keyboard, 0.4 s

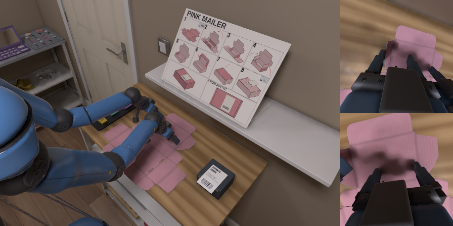R -5 939 798, 32 88 34, 73 0 -69, 94. L -74 888 906, 44 85 29, 72 -14 -67, 64. Base. Camera 1808, 0 70 72, 100 0 0

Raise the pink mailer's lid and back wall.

R> r4 s1 L> a9 f11 w8 k2 l2 x7
